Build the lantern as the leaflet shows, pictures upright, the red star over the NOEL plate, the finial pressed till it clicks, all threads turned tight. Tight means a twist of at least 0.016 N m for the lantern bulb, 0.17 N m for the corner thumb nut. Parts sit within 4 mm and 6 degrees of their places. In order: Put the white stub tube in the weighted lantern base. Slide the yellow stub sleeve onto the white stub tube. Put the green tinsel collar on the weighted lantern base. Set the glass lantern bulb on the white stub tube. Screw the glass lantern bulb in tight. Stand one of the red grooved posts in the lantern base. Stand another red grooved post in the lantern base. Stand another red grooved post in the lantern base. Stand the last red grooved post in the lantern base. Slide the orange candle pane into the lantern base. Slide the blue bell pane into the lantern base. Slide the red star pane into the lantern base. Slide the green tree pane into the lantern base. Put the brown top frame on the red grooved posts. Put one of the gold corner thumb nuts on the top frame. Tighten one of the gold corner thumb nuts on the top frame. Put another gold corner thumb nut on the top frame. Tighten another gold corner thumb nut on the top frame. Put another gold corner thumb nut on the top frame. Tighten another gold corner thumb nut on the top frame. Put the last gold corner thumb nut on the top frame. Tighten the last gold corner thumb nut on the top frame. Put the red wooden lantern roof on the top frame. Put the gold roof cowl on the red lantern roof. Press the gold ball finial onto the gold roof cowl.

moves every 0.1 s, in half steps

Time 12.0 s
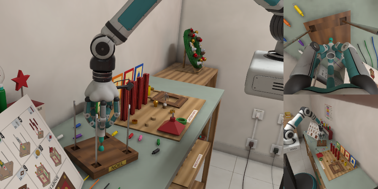C520 R475597449499600500460500408020t500482646i517495646m511515646r489514646l483494646e548463457

hold
hold
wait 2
R502522501
R502546501
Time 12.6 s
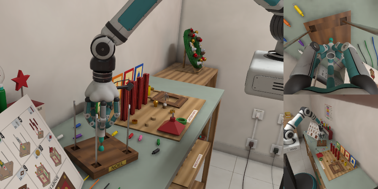C520 R475598450499600500460499408020t500482646i517495646m511515646r489515646l483495646e548464457

R502556501
R502546501501500503500i495501498m496496498r504496498
R503536502
R504524500
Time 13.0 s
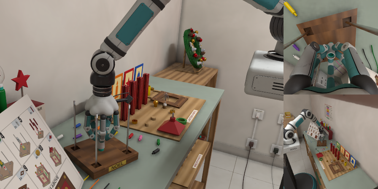C520 R475608450499600500460500408021t500482646i517495646m511515646r489515646l483495646e544471457

R502512501
R502502501
hold
Rt500505497i493501497m496494497r505495497l505502498
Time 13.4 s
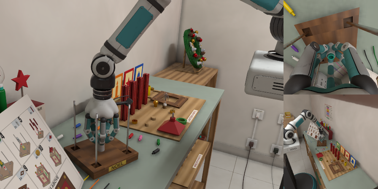C520 R475611450499600500460500408020t500482646i517495646m511515646r489514646l483495646e543472457

Rt500506497i492502496m495493496r506494496l507503497
hold
hold
Rl507502497
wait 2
Rt500503498i496501498m497497498r503497498l503501498
Rt500501500i499500500m500499500r500499500l500501500
Rt500499500i501500500m500501500r500501500l499500500
Rm501501500r500501500
Rt500499500i501500500r500501500l499500500
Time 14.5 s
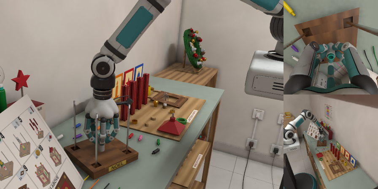C520 R475611450499600500460500408023t500481646i518494646m512516646r489516647l482495647e543472457

Rt500499500i501499500m501501500r499501500l499499500
Rt500494500i505498500m503504500r497505500l495498500
R502494501t500491500i508497500m505507500r494508500l491497500
R502470501i508498500r495507500l492497500
R502440501r497504500
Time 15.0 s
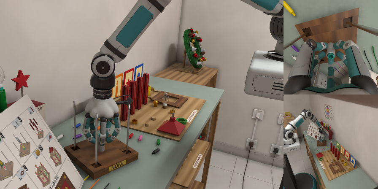C520 R474609450499600500460500408038t500473646i525492646m516521646r484522646l475492646e544470457

R503404499
R503380502
R508372517m500501500
R512378538
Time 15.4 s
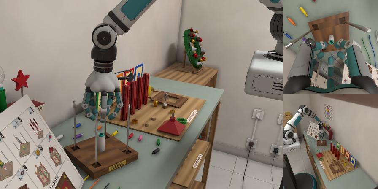C520 R475586451498600500460499408041t500471646i527492646m517523646r483523646l473491647e553456458

R520394568
R527416598
R532446617
R534472626
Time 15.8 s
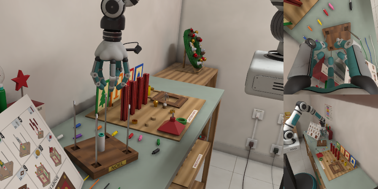C520 R480568470498600500460499408042t500471646i527492646m517523646r483523646l473491647e563445467

R535498627
R535516627501500498500
R534520628
R536518629
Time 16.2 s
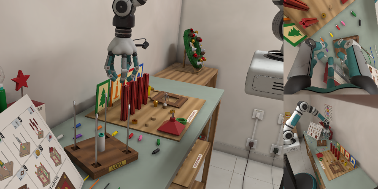C520 R487570497499600499460499408042t500471646i527492646m517523646r483523646l473491647e566444479

R538514631
R538512631
R536508629
R536506629
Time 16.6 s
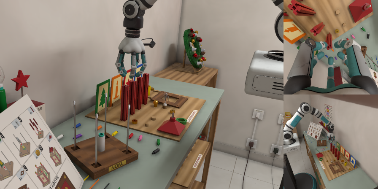C520 R495573524499600499460499408042t500471646i527492646m517523646r483523646l473491647e568446491

R536506629
R536506629
R536506629
R536506629
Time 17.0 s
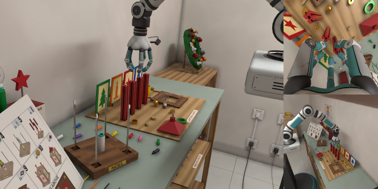C520 R503575552499600499460499408042t500471646i527492646m517523646r483523646l473491647e570451504

R534510628
R534514628
R535520627
R535528624
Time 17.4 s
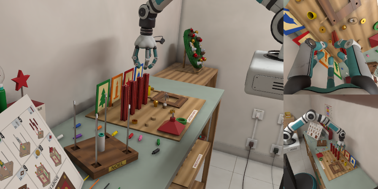C520 R510578580499600499460499408042t500471646i527492646m517523646r483523646l473491647e571461518

R533546618501502498500
R530562609
R525582590
R518590567
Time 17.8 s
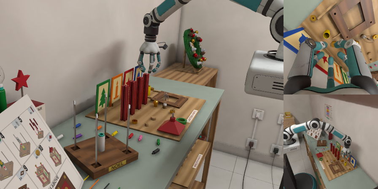C520 R517591603500600499459499409042t500471646i527492646m517523646r483523646l473491647e572481532

R510582534
R502560508
R499532497
hold
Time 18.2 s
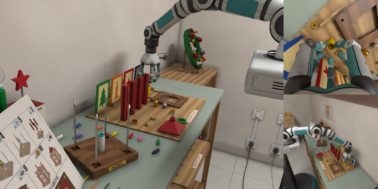C520 R518605608500600499459499409042t500471646i527492646m517523646r483523646l473491647e571494536

hold
hold
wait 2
R500498496
hold
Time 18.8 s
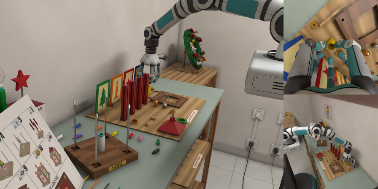C520 R518605608500600500459500409042t500471646i527492646m517523646r483523646l473491647e571494535

R500496496
hold
hold
R501498498
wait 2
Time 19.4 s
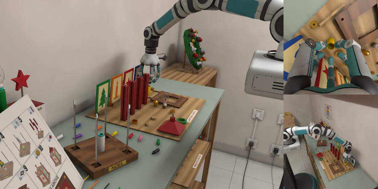C520 R518605608500600500459500409042t500471646i527492646m517523646r483523646l473491647e571493535

R501522498
R502544497
R502552497
R501542498
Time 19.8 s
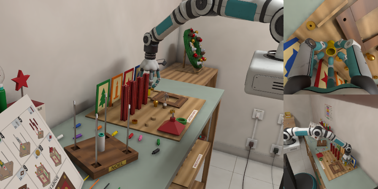C520 R518614608500600499459500409042t500471646i527492646m517523646r483523646l473491647e571499536

R501524498
R501506498
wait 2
Ri499500500m499499500r501499500l502500500
Rt500504500i496501500m497496500r503496500l505502500
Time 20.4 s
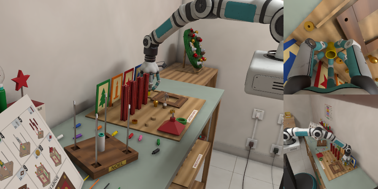C520 R518616607500600500459500409041t500471646i527492646m517523646r484523646l473491647e570502536

Rt500507500i492502500m495493500r505493500l508503500
Rt500510500i490503500m494491500r506491500l510503500
Rt500507501i495501500m497496500r503496500l505502500
Ri495502500m497496500r503496500l505501500
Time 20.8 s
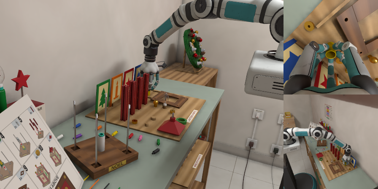C520 R518616607500600500459500409026t500479647i521493647m512517647r488517647l480494647e570502536

Rt500501499i496501498m497497498r503496498l505501498
R501496498t500504496i491503495m495493495r505492495l509503495
R502476497
R501448498t500505497i492502496m496494496
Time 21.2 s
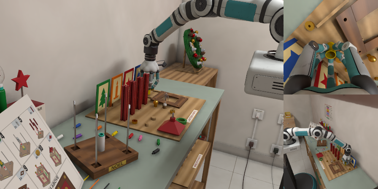C520 R518613607500600500459500409024t500479646i520494646m512516646r488516646l481494647e570500536

R501416498m496495497r504494496l507503496
R501396494
R495386474
R489388449500498500500
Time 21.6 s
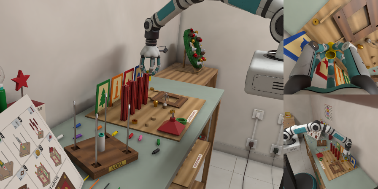C520 R517591604499600500460500409024t500479646i519494646m512516646r488516646l481494647e572484533

R484396427
R481408411
R475422398
R473436390
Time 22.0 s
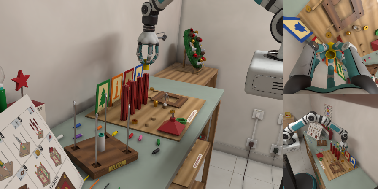C520 R512573585499600501460500408024t500479646i519494646m512516646r488516646l481494647e573463521

R473452383
R470466379
R470476376
R470484376
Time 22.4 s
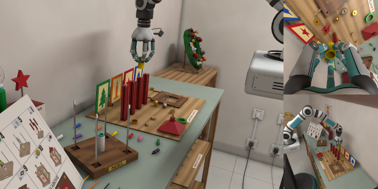C520 R505566559500600501460500408024t500479646i519494646m512516646r488516646l481494647e573450507

R471490375
R471496375
R470498376
R470496376
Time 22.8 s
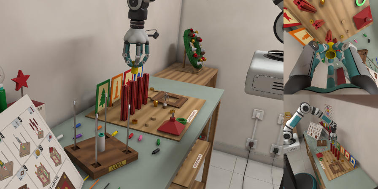C520 R498566533500600501460501408024t500479646i519494646m512516646r488516646l481494647e571444494

R470494376
R470492376498498499500
R471488377
R471486377
